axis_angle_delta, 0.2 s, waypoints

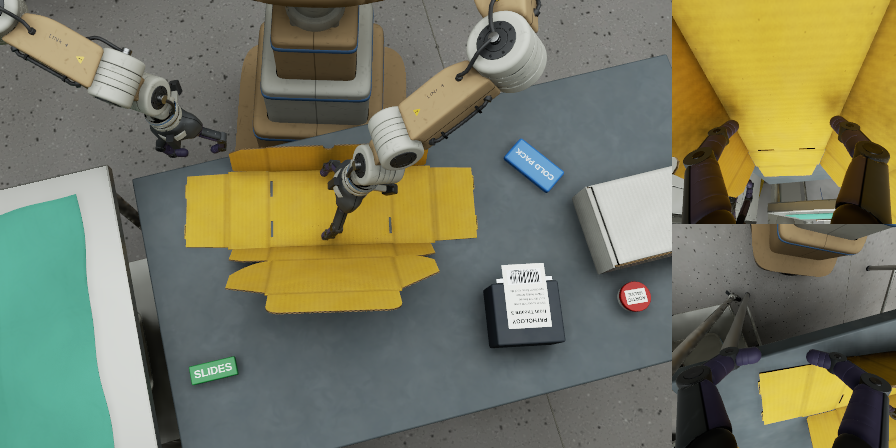R 345 -209 16, 9 23 -97, -6 97 23, 47, tips 0 -32 130, 0 31 131. L 441 40 30, 3 -37 -93, 100 7 0, 108, tips 0 63 146, 0 -62 147. Base. Camera 790 71 1280, -24 -1 -97, -4 100 0

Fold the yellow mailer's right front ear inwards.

right position: 0.0 0.0 0.0; gripper: 4.7; thumb: 0.0 0.0 0.0; index: 0.0 0.0 0.1
left position: 0.0 0.0 -1.4; gripper: 10.8; thumb: 0.0 0.0 0.0; index: 0.0 0.0 0.0
